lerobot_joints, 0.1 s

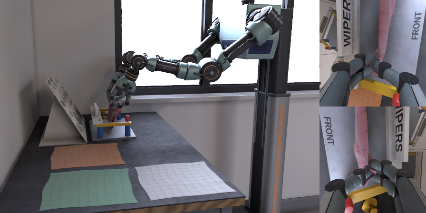R joints 43 -12 58 1 -76 3, 721 -82 129, 41 21 -89, 90 1 43, 0, tips 0 -8 145, 12 3 147, -12 2 147. L joints 42 -13 60 -1 -76 5, 718 84 129, 42 -19 -89, -90 -2 -43, 0, tips 0 6 145, 12 -3 147, -12 -4 146. Torso joints 761. Base. Camera 845 1581 426, -21 -96 -19, -98 22 1
{"right_j1.pos": 43.5, "right_j2.pos": -11.9, "right_j3.pos": 57.7, "right_j4.pos": 0.9, "right_j5.pos": -75.6, "right_j6.pos": 2.6, "right_grip.pos": 0, "right_thumb_x.pos": 0.0, "right_thumb_y.pos": -8.3, "right_thumb_z.pos": 145.3, "right_index_x.pos": 11.5, "right_index_y.pos": 3.2, "right_index_z.pos": 146.6, "right_middle_x.pos": -11.5, "right_middle_y.pos": 2.2, "right_middle_z.pos": 146.6, "left_j1.pos": 42.4, "left_j2.pos": -12.5, "left_j3.pos": 59.6, "left_j4.pos": -1.1, "left_j5.pos": -76.0, "left_j6.pos": 4.9, "left_grip.pos": 0, "left_thumb_x.pos": 0.0, "left_thumb_y.pos": 6.3, "left_thumb_z.pos": 145.2, "left_index_x.pos": 11.5, "left_index_y.pos": -2.8, "left_index_z.pos": 147.2, "left_middle_x.pos": -11.5, "left_middle_y.pos": -3.9, "left_middle_z.pos": 146.1, "t1.pos": 761.3, "forward.pos": 0.0, "left.pos": 0.0, "turn_left.pos": 0.0}

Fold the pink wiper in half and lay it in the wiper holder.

{"right_j1.pos": 45.2, "right_j2.pos": -11.9, "right_j3.pos": 58.8, "right_j4.pos": 1.0, "right_j5.pos": -78.5, "right_j6.pos": 3.0, "right_grip.pos": 0, "right_thumb_x.pos": 0.0, "right_thumb_y.pos": 22.6, "right_thumb_z.pos": 125.3, "right_index_x.pos": 11.5, "right_index_y.pos": -22.2, "right_index_z.pos": 131.2, "right_middle_x.pos": -11.5, "right_middle_y.pos": -22.2, "right_middle_z.pos": 131.8, "left_j1.pos": 44.1, "left_j2.pos": -12.7, "left_j3.pos": 60.9, "left_j4.pos": -1.1, "left_j5.pos": -79.1, "left_j6.pos": 5.2, "left_grip.pos": 0, "left_thumb_x.pos": 0.0, "left_thumb_y.pos": -24.8, "left_thumb_z.pos": 124.5, "left_index_x.pos": 11.5, "left_index_y.pos": 24.1, "left_index_z.pos": 130.3, "left_middle_x.pos": -11.5, "left_middle_y.pos": 20.2, "left_middle_z.pos": 131.8, "t1.pos": 761.3, "forward.pos": 0.1, "left.pos": 0.1, "turn_left.pos": 0.0}
